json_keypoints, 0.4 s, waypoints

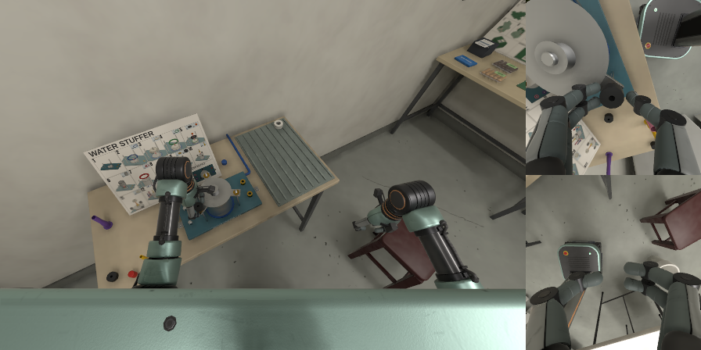R 351 -347 970, 1 0 -100, 7 -100 0, 26, tips 0 -22 130, 12 21 131, -12 21 131. L 431 230 960, 0 0 -100, -100 -3 0, 36, tips 0 27 146, 12 -26 146, -12 -26 146. Base. Head 0 57. Camera 122 -1 1654, 54 0 -84, 0 -100 0
{"right": {"points": [349.7, -347.9, 1089.8, 348.9, -324.3, 969.9, 352.2, -370.2, 969.7], "thumb": [0.0, -22.1, 129.6], "index": [11.5, 21.0, 130.9], "middle": [-11.5, 21.0, 131.0]}, "left": {"points": [431.6, 229.9, 1079.6, 403.2, 228.9, 959.7, 458.9, 230.4, 959.4], "thumb": [0.0, 26.9, 145.5], "index": [11.5, -25.9, 146.2], "middle": [-11.5, -25.9, 146.3]}, "base": [0.0, 0.0, 0.000], "head": [0.001, 1.001]}

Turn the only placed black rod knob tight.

{"right": {"points": [349.8, -347.8, 1089.7, 349.0, -324.3, 969.8, 352.3, -370.3, 969.7], "thumb": [0.0, -22.7, 130.3], "index": [11.5, 21.1, 130.8], "middle": [-11.5, 21.2, 131.1]}, "left": {"points": [432.5, 229.1, 1079.1, 415.1, 206.3, 959.3, 448.8, 250.9, 959.0], "thumb": [0.0, 26.5, 145.5], "index": [11.5, -25.3, 146.1], "middle": [-11.5, -26.0, 146.2]}, "base": [-0.1, -0.2, 0.000]}
